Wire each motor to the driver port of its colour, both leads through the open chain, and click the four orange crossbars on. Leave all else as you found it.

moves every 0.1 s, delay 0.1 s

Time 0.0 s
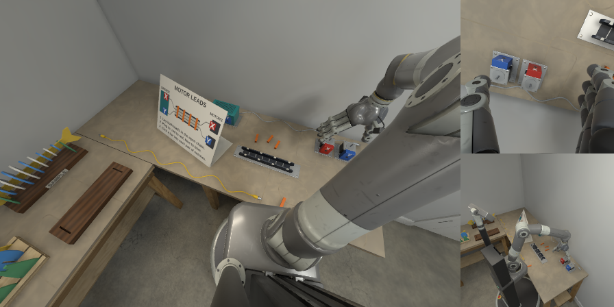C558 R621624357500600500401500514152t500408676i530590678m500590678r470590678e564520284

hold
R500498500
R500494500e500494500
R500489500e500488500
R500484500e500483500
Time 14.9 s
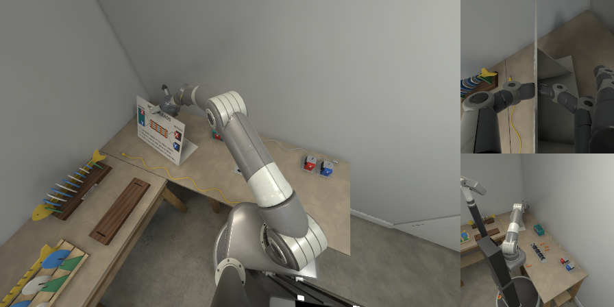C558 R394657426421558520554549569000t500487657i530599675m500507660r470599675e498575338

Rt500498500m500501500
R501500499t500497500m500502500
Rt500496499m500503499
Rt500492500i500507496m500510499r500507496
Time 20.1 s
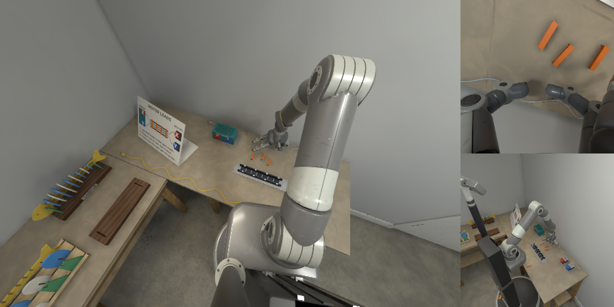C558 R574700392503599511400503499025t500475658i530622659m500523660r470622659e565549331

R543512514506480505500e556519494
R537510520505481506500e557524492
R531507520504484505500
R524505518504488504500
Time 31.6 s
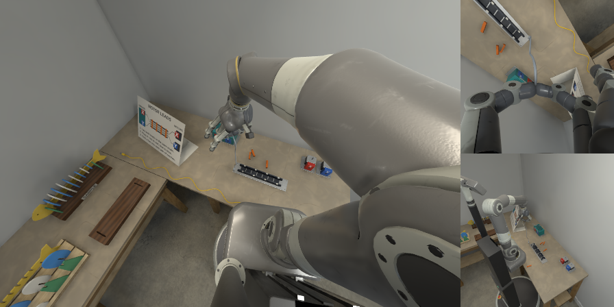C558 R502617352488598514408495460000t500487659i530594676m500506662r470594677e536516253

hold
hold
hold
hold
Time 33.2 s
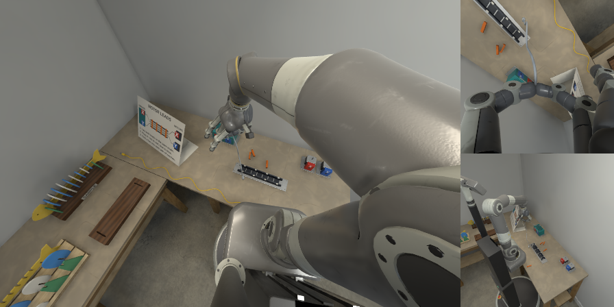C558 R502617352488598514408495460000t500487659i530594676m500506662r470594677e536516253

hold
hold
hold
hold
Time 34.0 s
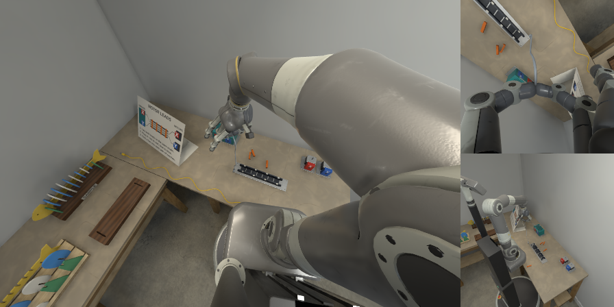C558 R502617352488598514408495460000t500487659i530594676m500506662r470594677e536516253

hold
hold
hold
hold
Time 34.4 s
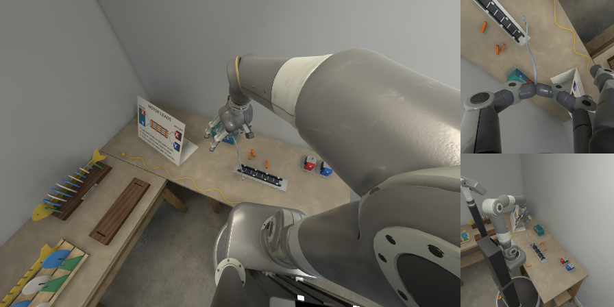C558 R502617352488598514408495460000t500487659i530594676m500506662r470594677e536516253

hold
hold
hold
hold
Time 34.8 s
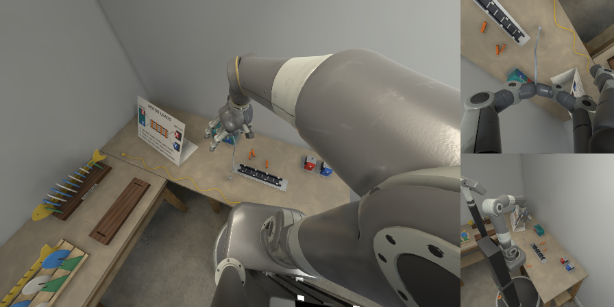C558 R502617352488598514408495460000t500487659i530594676m500506662r470594677e536516253

hold
hold
hold
hold
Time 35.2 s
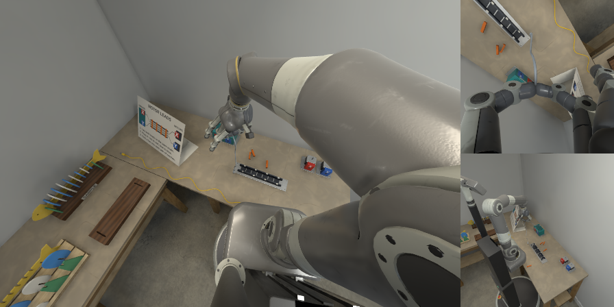C558 R502617352488598514408495460000t500487659i530594676m500506662r470594677e536516253

hold
hold
hold
hold
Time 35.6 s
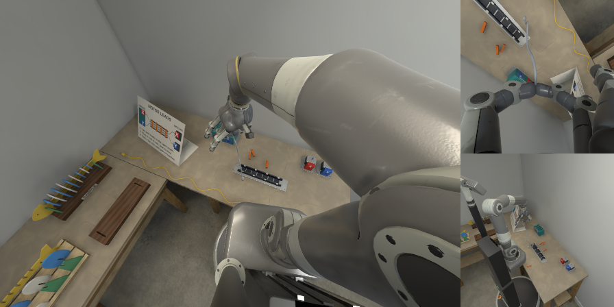C558 R502617352488598514408495460000t500487659i530594676m500506662r470594677e536516253

hold
hold
hold
hold
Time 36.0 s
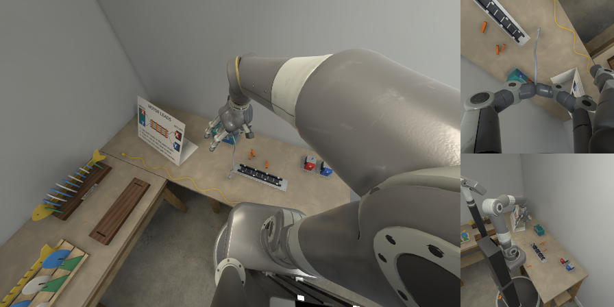C558 R502617352488598514408495460000t500487659i530594676m500506662r470594677e536516253

hold
hold
hold
hold
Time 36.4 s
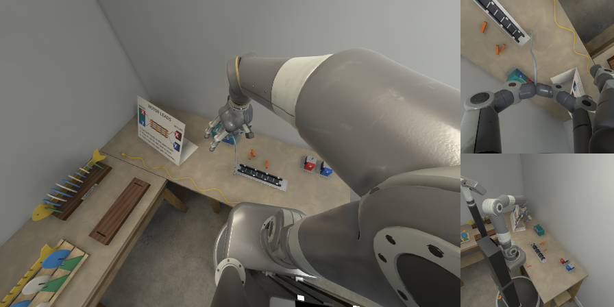C558 R502617352488598514408495460000t500487659i530594676m500506662r470594677e536516253

hold
hold
hold
hold
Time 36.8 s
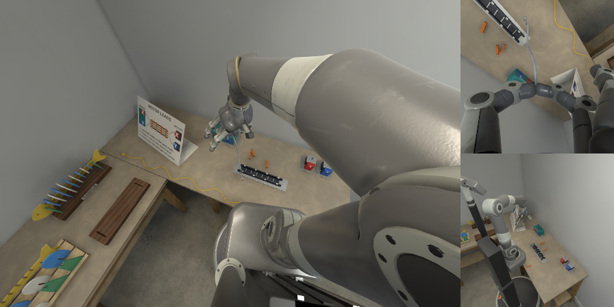C558 R502617352488598514408495460000t500487659i530594676m500506662r470594677e536516253

hold
hold
hold
hold
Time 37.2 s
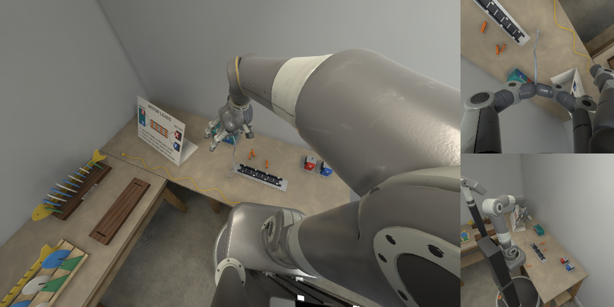C558 R502617352488598514408495460000t500487659i530594676m500506662r470594677e536516253

hold
hold
hold
hold
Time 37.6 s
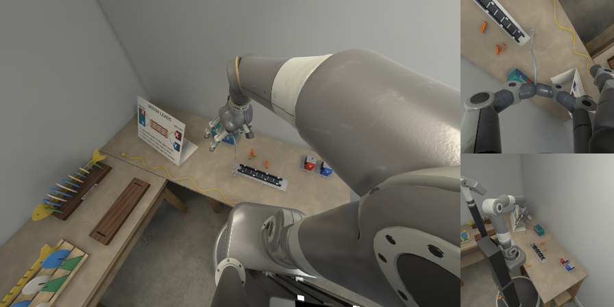C558 R502617352488598514408495460000t500487659i530594676m500506662r470594677e536516253

hold
hold
hold
hold
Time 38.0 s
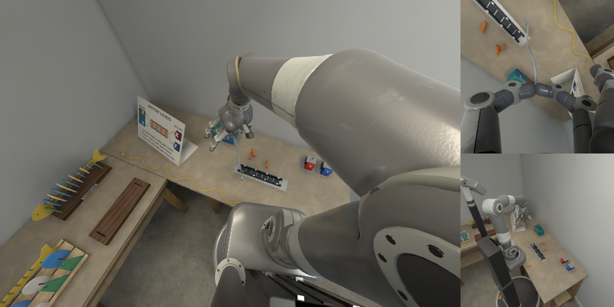C558 R502617352488598514408495460000t500487659i530594676m500506662r470594677e536516253

hold
hold
hold
hold
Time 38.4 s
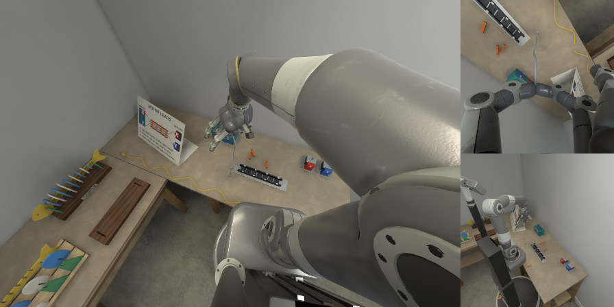C558 R502617352488598514408495460000t500487659i530594676m500506662r470594677e536516253

hold
hold
hold
hold
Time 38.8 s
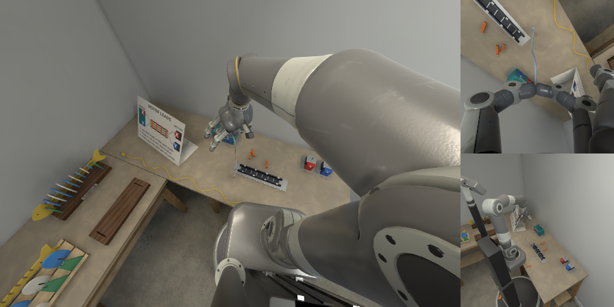C558 R502617352488598514408495460000t500487659i530594676m500506662r470594677e536516253

R510499497499501500500
R521498494497502499500
R531498491496503498500
R538499489495504498500i500501500m500485490r500501499
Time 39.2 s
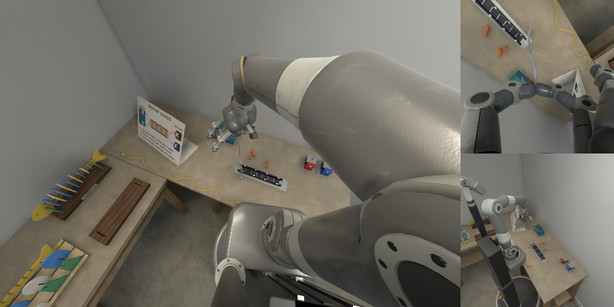C558 R508617350489599511407494462000t500487659i530594676m500506662r470594677e535516251

R541499488494505498500
R542498487493505497500t500511493m500483489
R543498487493505497500t500512492m500481487
R543498488493505497500t500514491m500479485
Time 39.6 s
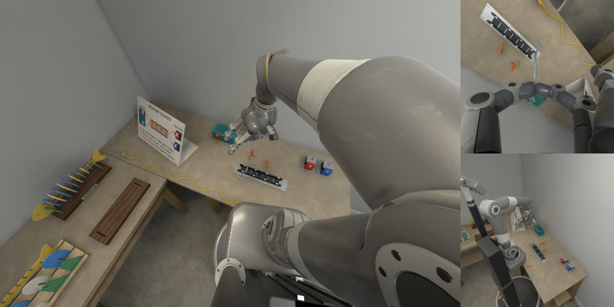C558 R526616345493600504405494470000t500487659i530595676m500506662r470595676e535516249

R543499488493505497500t500515490m500477483
R543499488493505498500t500516489m500475481
R544498488493505498500e500499510
R544498488493505498500
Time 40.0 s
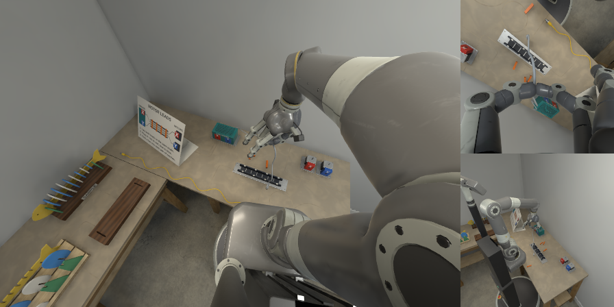C558 R545616339495600494403494477000t500487659i530595676m500506662r470595676e535516251

R542499488493505498500
R540499489493504498500
R533499491494504498500
R524499494496503498500
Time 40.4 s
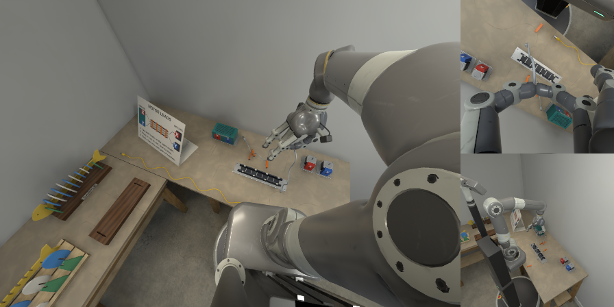C558 R563615334496599485401493485000t500487660i530595676m500505662r470595676e538516255

R512500497497501498500
R503500499t500513491i500498501m500480486r500498501
R501500500t500512492m500482488
Rt500509494i500498501m500487491
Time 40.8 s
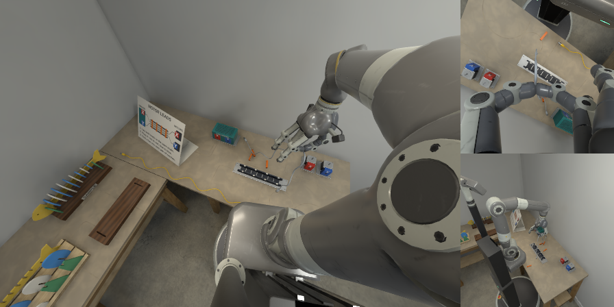C558 R568615333497598482401494487000t500487660i530594676m500506662r470594676e539515257

hold
Ri500501500
Rr500501500
hold
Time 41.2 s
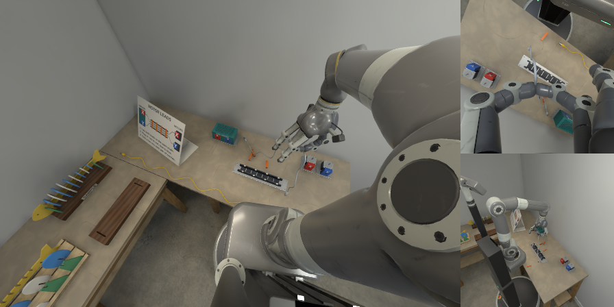C558 R568615333497598482401495487000t500487659i530594677m500506662r470593677e539515257

hold
hold
hold
hold
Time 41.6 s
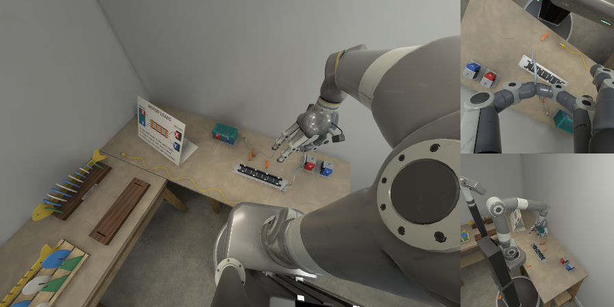C558 R568615333497598482401495487000t500487659i530594677m500506662r470594677e539515257

hold
hold
hold
hold
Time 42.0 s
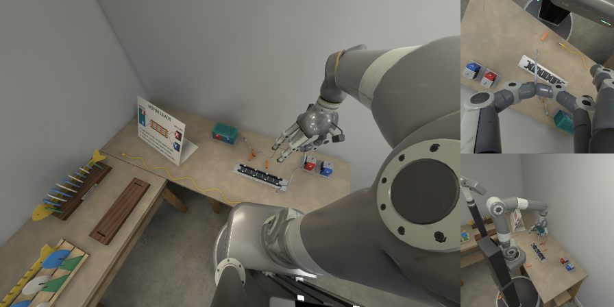C558 R568615333497598482401495487000t500487659i530594677m500506662r470594677e539515257

hold
hold
hold
hold
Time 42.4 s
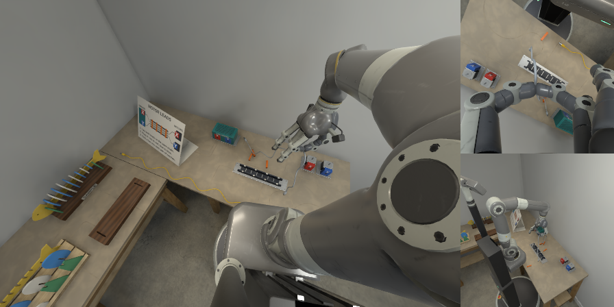C558 R568615333497598482401495487000t500487659i530594677m500506662r470594677e539515257

hold
hold
hold
hold
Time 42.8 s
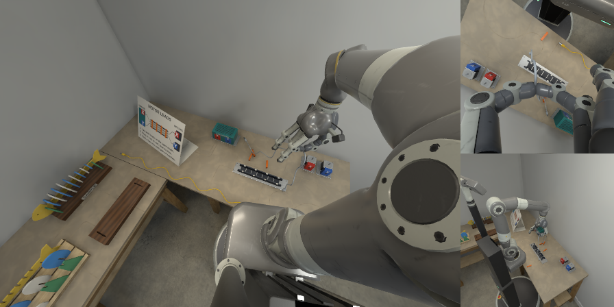C558 R568615333497598482401495487000t500487659i530594677m500506662r470594677e539515257

hold
hold
hold
hold
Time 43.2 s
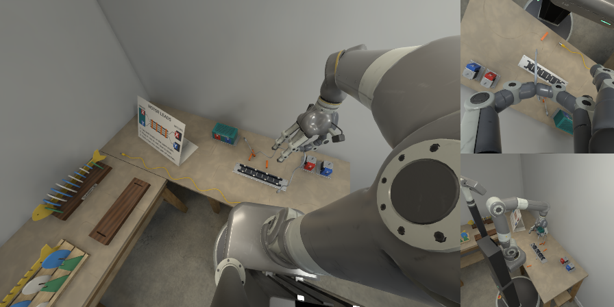C558 R568615333497598482401495487000t500487659i530594677m500506662r470594677e539515257

hold
hold
hold
hold
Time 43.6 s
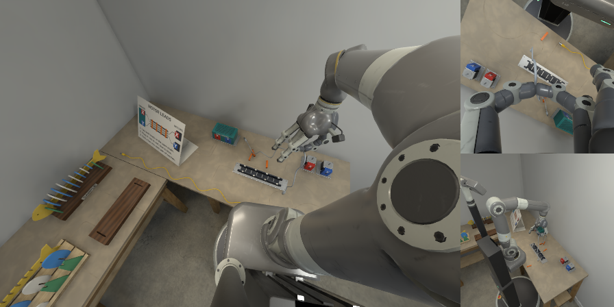C558 R568615333497598482401495487000t500487659i530594677m500506662r470594677e539515257

hold
hold
hold
hold
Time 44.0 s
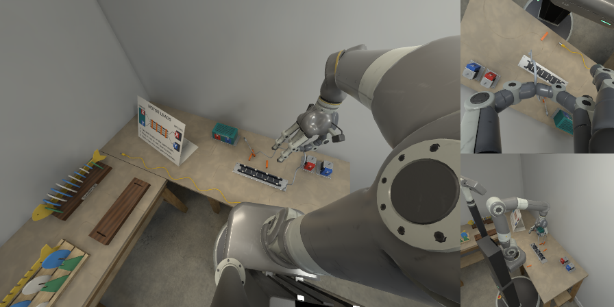C558 R568615333497598482401495487000t500487659i530594677m500506662r470594677e539515257

hold
hold
hold
hold
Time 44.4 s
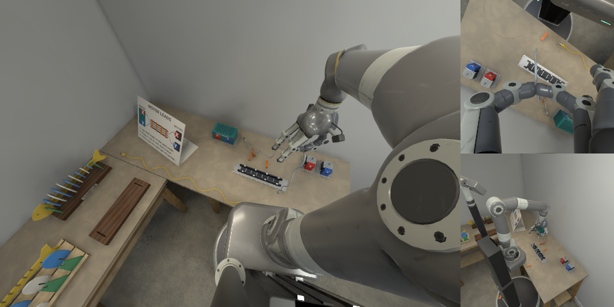C558 R568615333497598482401495487000t500487659i530594677m500506662r470594677e539515257

hold
hold
hold
hold
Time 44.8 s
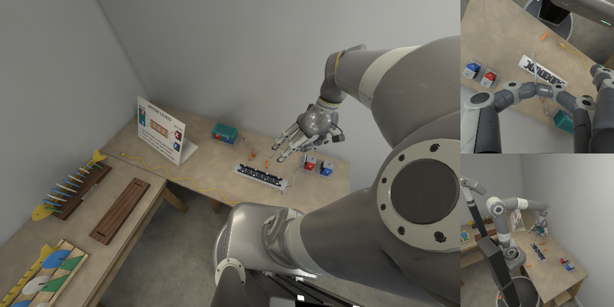C558 R568615333497598482401495487000t500487659i530594677m500506662r470594677e539515257

hold
hold
hold
hold
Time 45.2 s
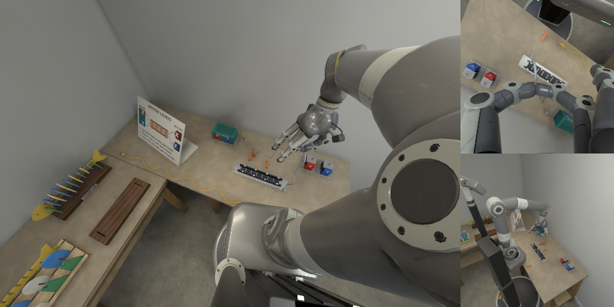C558 R568615333497598482401495487000t500487659i530594677m500506662r470594677e539515257

hold
hold
R491500499
R480499498499500500500
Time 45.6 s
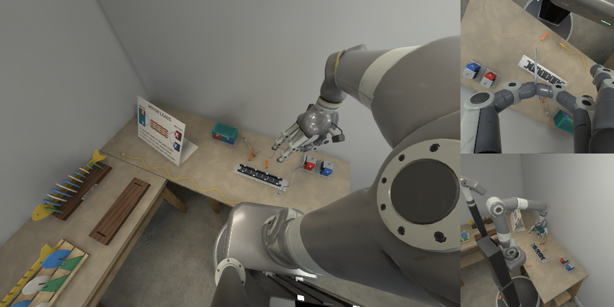C558 R568615332497598482401495487000t500487659i530594677m500506662r470594677e538515256

R470499496497499500500
R463500495496499500500
R460500495497499499500
R459499495497498500500m500485490
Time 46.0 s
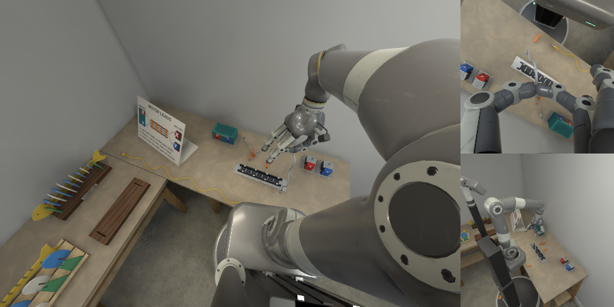C558 R553615331498598478401495486000t500487660i530594677m500506662r470594677e537516253

R458499497497498500500t500511493i500500499m500483489
R458501500498498500500t500512492m500481487
R458502502499497501500t500514491m500479485
R459502504500497501500t500515490m500477483
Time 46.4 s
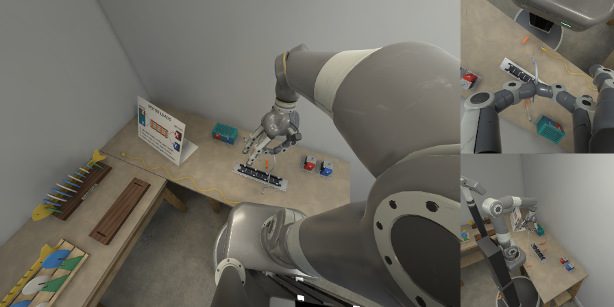C558 R535615330500597475402496483000t500487660i530594676m500506662r470594677e537516254

R459503506502497502500t500516489m500475482
R460504509503496502500
R461505511503495502500
R461507512504495502500
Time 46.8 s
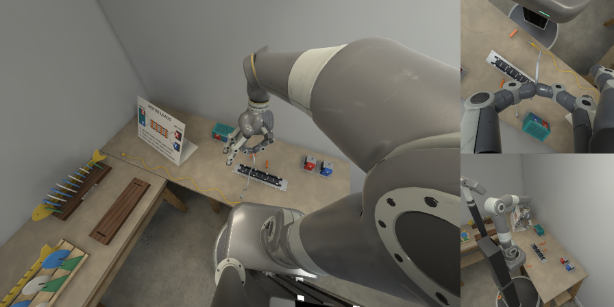C558 R516617333501597477403495477000t500487660i530594676m500505662r470594677e538515260

R462511513504495502500
R464515512505495503500
R467520513505495503500
R471524513505496503500
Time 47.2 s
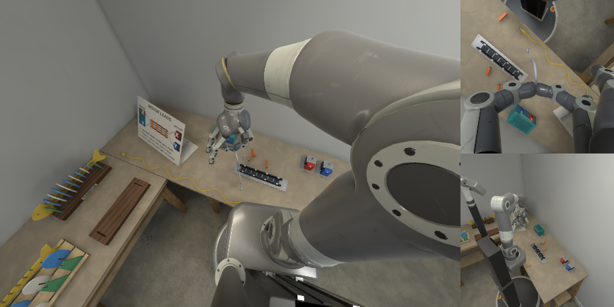C558 R500622338500598483405495469000t500487660i530594676m500505662r470594677e540516270

R474529513505496504500
R477532513505496504500
R478533512505496503500e504507533
R479534511504497503500
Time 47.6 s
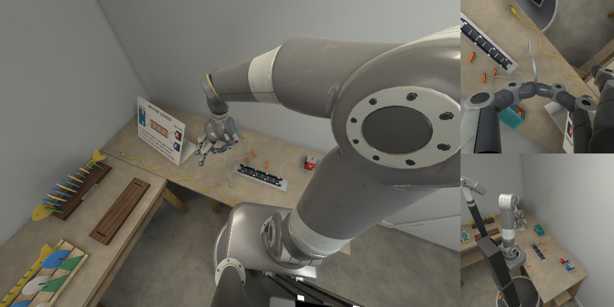C558 R488635343498599488407493463000t500487660i530594676m500505662r470594677e541518285

R480535511503498503500
R481536510502498502500
R481536510502498502500
R482536510502498502500
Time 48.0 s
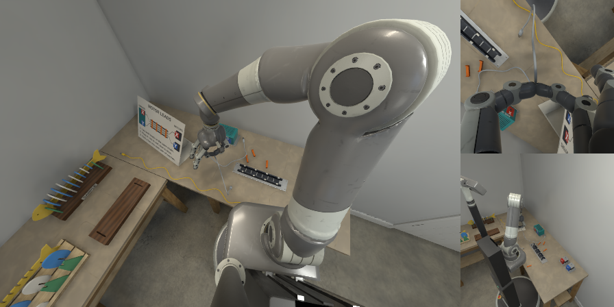C558 R479651348496599491409492460000t500487660i530594676m500505662r470594677e539524302

R482536509502498502500
R482537509502498502500
R482537509502498502500
R482536509501498502500
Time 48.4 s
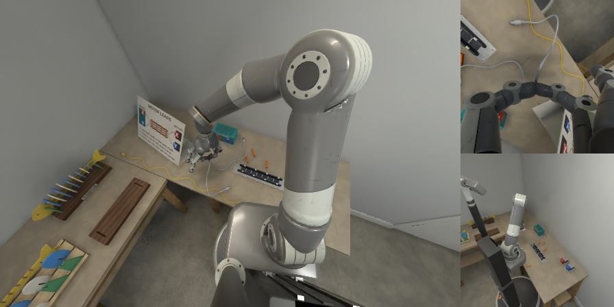C558 R470667351494599492410491457000t500487660i530594676m500505662r470594677e533533316

R482536510501498502500
R482537510502498502500
R482537510502498502500
R482536509
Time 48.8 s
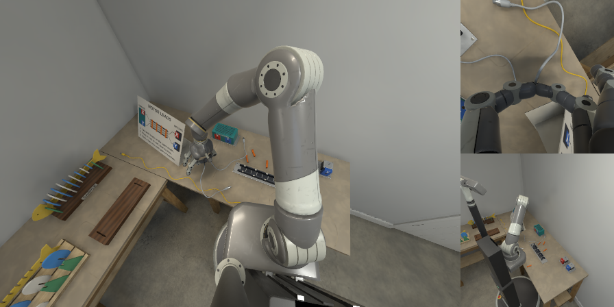C558 R461683355492599492412489454000t500487660i530594676m500505662r470594677e525544328

R483536509502498502500
R483537510
R483536510501498502500
R484534509
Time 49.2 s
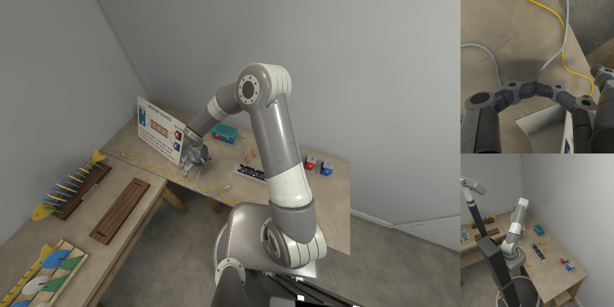C558 R453699359490599493413488452000t500487660i530594676m500505662r470594677e517557336

R487531508502499501500
R488528506
R490523505
R493518505
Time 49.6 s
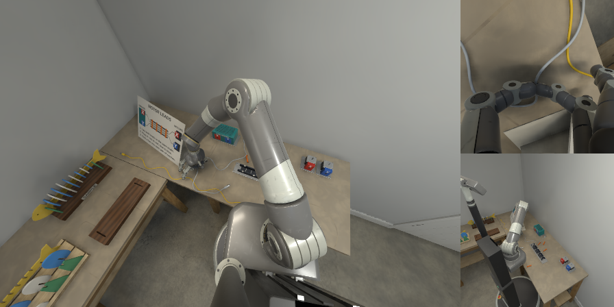C558 R446712362490599494414488450000t500487660i530594676m500505662r470594677e510568340

R497510503i500500501m500477483
Rt500512492i500498501m500482488r500498501
Rt500510494m500486491
Rt500509494m500487491r500499500
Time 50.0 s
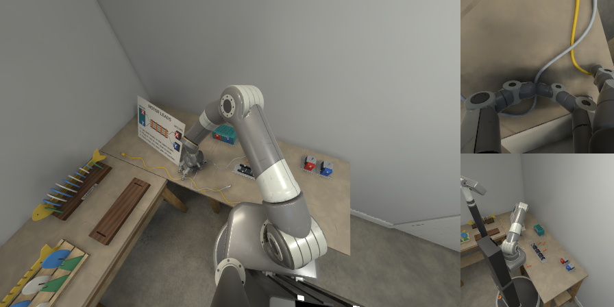C558 R445716363489599494414488450000t500487660i530594677m500505662r470594677e508570341

Ri500501500
Rr500501499
hold
hold
